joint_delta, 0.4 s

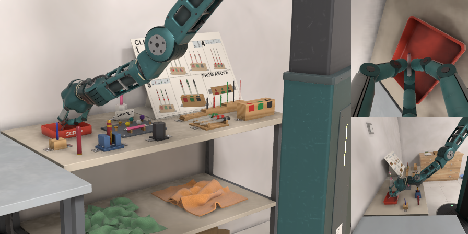R joints -2 33 30 -123 -30 -44, 706 -57 48, 64 -21 -74, -66 35 -67, 6, tips 0 -12 152, 10 6 152, -8 5 152. Torso joints 714. Base. Camera -514 1266 504, 51 -82 -24, -85 -53 0

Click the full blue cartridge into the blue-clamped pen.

R499447667698545276515t500493500i506504500m492505500 B500500500
